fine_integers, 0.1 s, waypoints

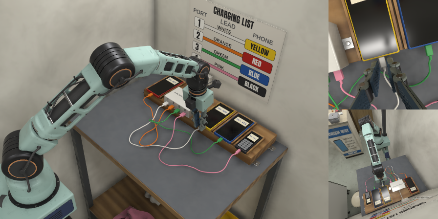R 638 -153 921, 18 -1 -98, -2 -100 0, 16. Base. Camera -196 -740 1843, 56 52 -65, 69 -72 2
63795,-15282,92059,31248,-351,2771,1649,0,0,0

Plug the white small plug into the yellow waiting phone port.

63302,-15200,94459,31261,-405,2839,1654,41,-17,0
